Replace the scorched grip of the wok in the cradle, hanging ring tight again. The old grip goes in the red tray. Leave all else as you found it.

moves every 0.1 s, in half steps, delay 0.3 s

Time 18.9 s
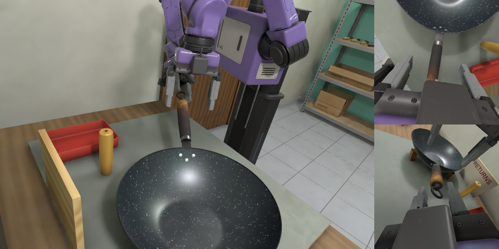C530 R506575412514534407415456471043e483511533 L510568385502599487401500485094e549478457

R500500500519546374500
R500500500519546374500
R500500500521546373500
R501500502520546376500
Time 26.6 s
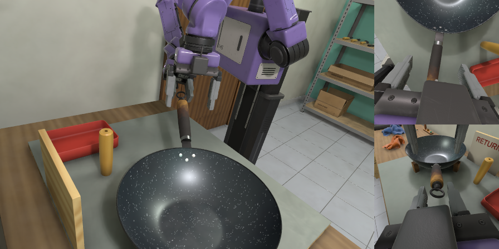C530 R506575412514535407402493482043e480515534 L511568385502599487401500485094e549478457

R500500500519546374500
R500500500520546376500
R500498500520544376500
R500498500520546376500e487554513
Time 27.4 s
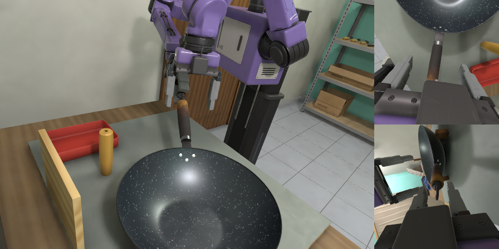C530 R506574412514534407496594534043e474531539 L511568385502599487401500485094e549478457

R500500500520546376500
R498500501520546376500e512598511
R498500501520546376500
R500500500520546376500
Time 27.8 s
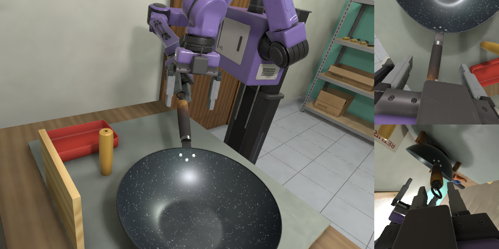C530 R506575412515534407577555532043e472547542 L510568385502599487401500485094e550478457

R500500500520546376500
R500500500520546376500
R500500500520546376500
R500500500520546376500
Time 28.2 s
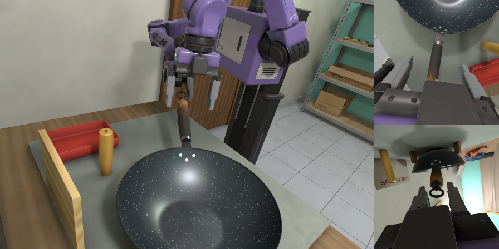C530 R506575412515534407598481509043e476564544 L510568385502599487401500485094e549478457

R500500500522548375500
R500500500522548375500
R500500500519544381500
R500500500514532418500
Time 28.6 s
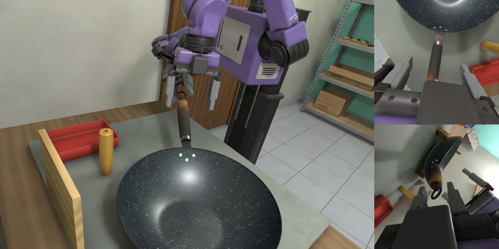C530 R506575412515534407555419479043e485578543 L510568385502599487401500485094e549478457

R500500500506516458500
hold
hold
hold
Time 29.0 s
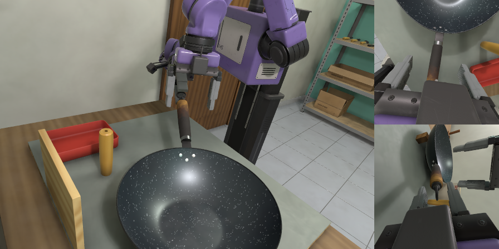C530 R506575412515534407491407464043e494586541 L511568385502599487401500485094e549478457

R502500499500498507460
R502500499497492518460
R500500500491480553466e474478504
R500500500484466591500
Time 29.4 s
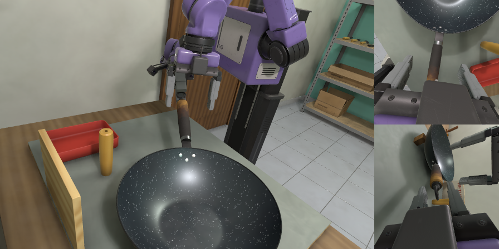C530 R506575412515534407489407464034e494586541 L510568385502599487401500485094e549478457

R500498500480458617500
R500498500478454625500
R500498500478454625500
R500498500478454625500
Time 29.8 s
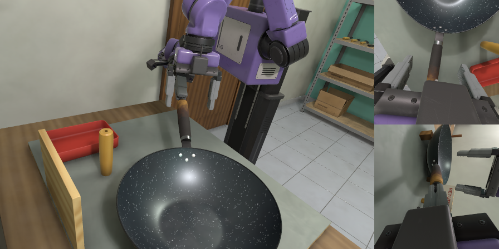C530 R506575412515534407526408470005e490583542 L510568385502599487401500485094e549478457

R501498502478454625500
R500498500479454627500
R500498500479454627500
R500500500478454625500
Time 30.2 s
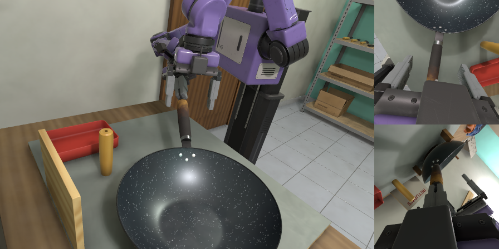C530 R506575412515534407592461501005e477566544 L510568385502599487401500485094e549478457

R500500500478454625500
R500500500478454625500
R500498500478454625500
R500498500478454625500
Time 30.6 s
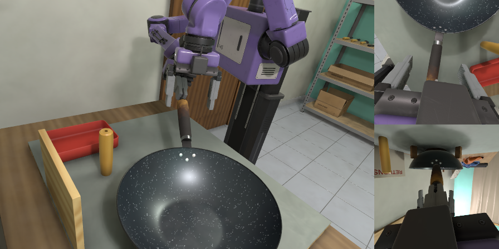C530 R506575412515534407589537528005e473549543 L510568385502599486401500485094e549478457

R502498499478454625500
R502498499478454625500
R502498499478454625500
R500500500480454624500
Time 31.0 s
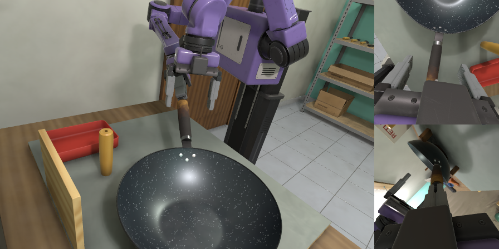C530 R506575412515534407527589537005e473535541 L510568385502599487401500485094e549478457

R500500500480454624500
R500500500480454624500e515462486
R500500500478454625500
R500500500478454625500
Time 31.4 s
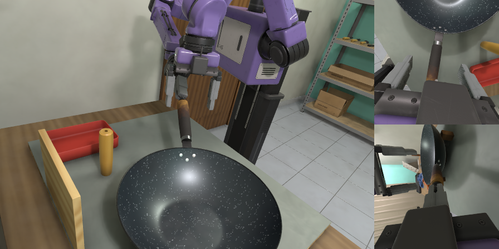C530 R506575412515534407448583522005e475526538 L510568385502599487401500485094e549478457

R500500500478454625500
R500500500478454625500
R500500500478454625500
R500500500478454625500
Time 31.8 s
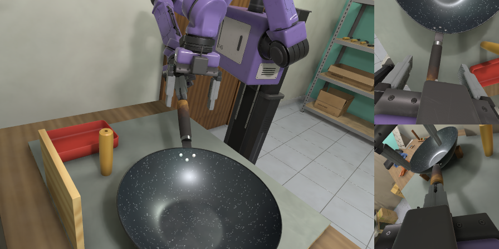C530 R506575412515534407405532496005e477522537 L510568385502599487401500485094e549478457

R500500500478454625500
R500500500478454625500
R500500500478454625500e557444471
R500500500480458617500
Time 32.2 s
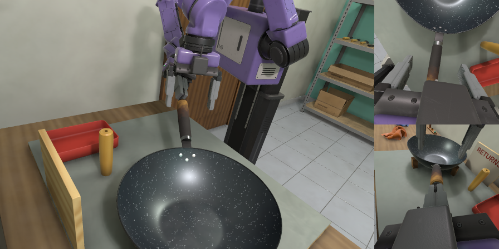C530 R506575412515534407415456470005e481514534 L510568385502599487401500485094e549478457

R500500500486470582500
hold
hold
hold
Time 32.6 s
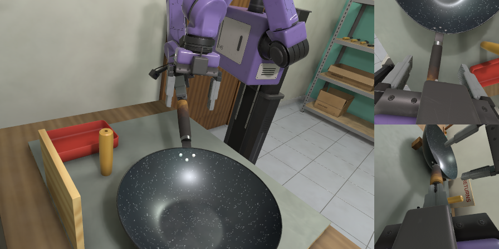C530 R506575412515534407478410463005e491504529 L511568385502599487401500485094e549478457

R500500500500500500500
R500500500500500500538
R500500500501502494500
R500500500503508482500
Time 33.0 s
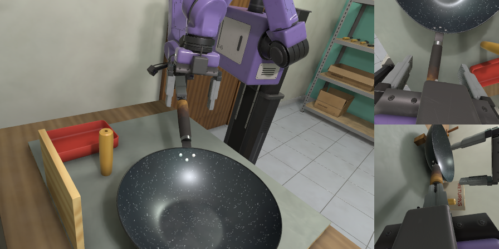C530 R506575412515534407488407464005e494502527 L510568385502599487401500485094e549478457

R500500500509520447500e465526515
R500500500516534409500
R500498500520542383500
R498498501520546376500
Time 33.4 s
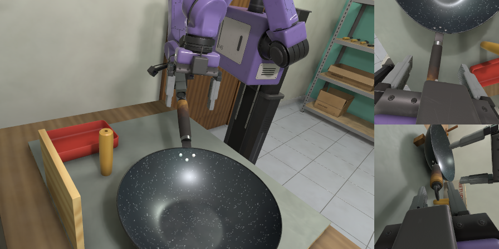C530 R506575412515534407477410463043e492503528 L511568385502599487401500485094e549478457

R500500500522546375500
R501500502522546375500
R503500501521546373500
R500500500519546374500
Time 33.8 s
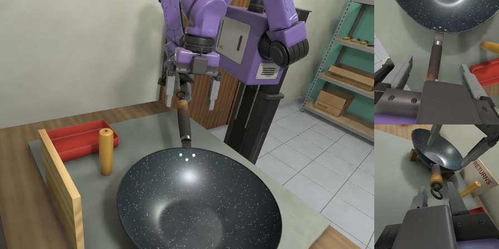C530 R506575412514534407415455470043e483511533 L510568385502599487401500485094e549478457

R500500500520546376500
R498500501520546376500
R500500500520546376500
R501500502520546376500
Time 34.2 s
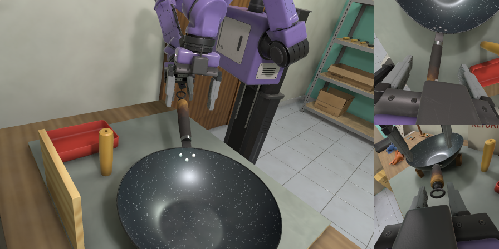C530 R506575412515534407405531497043e478520536 L510568385502599487401500485094e549478457

R500498500520546376500
R500500500522544375500e483554518
R500500500521546373500
R500500500519546374500
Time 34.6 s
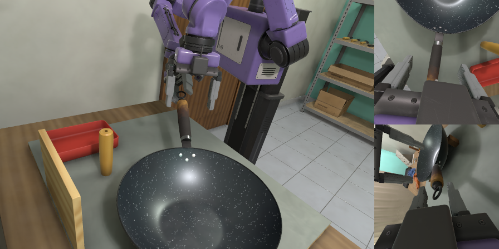C530 R506575412514534407447582522043e475525538 L511568385502599487401500485094e549478457

R500500500520546376500
R500500500520546376500
R500500500520546376500
R500500500520546376500
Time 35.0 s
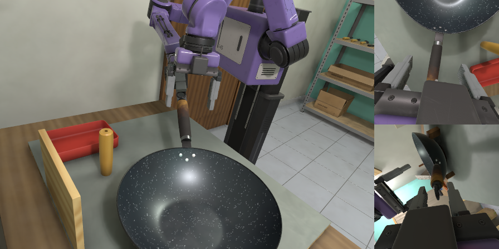C530 R506575412515534407527589537043e473535540 L510568385502599487401500485094e549478457

R498500501520546376500
R500500500520546376500
R500500500520546376500
R500500500520546376500
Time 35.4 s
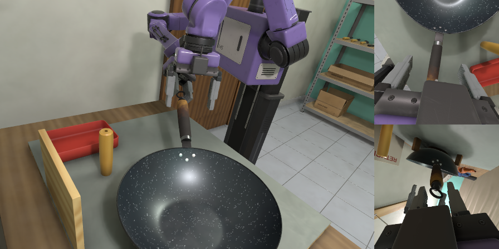C530 R506575412515534407592529525043e473552543 L510568385502599487401500485094e549478457

R500500500522546375500
R500500500522546375500
R500498500520548376500
R500500500520548376500
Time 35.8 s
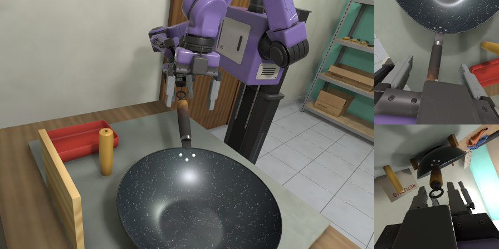C530 R506575412515534407589454497043e478568544 L510568385502599487401500485094e549478457

R500500500520548376500
R500500500519544381500
R500500500514532418500
R500500500508516457500
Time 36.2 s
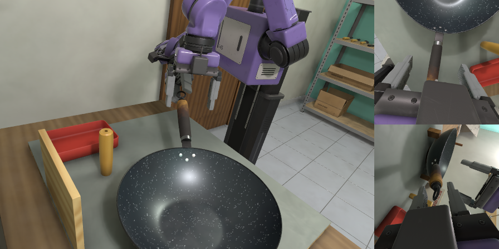C530 R506575412515534407537411473043e485579543 L510568385502599487401500485094e549478457

hold
hold
hold
R501500502498496508460
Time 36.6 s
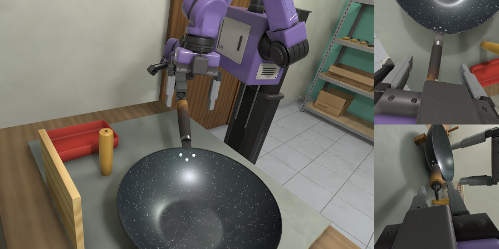C530 R506575412515534407488408464043e494587541 L511568385502599487401500485094e549478457

R499500503496492519460
R499498503489480554462
R501498502483466589500
R501498502479458616500
R501498502478454625500
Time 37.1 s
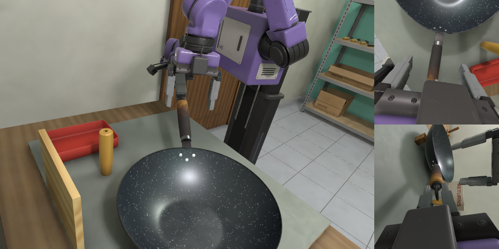C530 R506575412515534407493407464007e493586541 L511568385502599487401500485094e549478457

R501498502479454627500e446426508
R498498501479454627500
R498498501478454625500
R498498501478454625500
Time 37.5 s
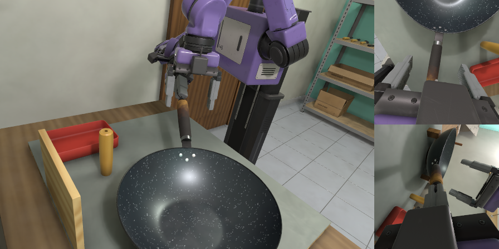C530 R506575412515534407554419479005e484577543 L510568385502599487401500485094e549478457

R500498500478454625500
R500498500478454625500
R501500502478454625500
R501498502478452625500
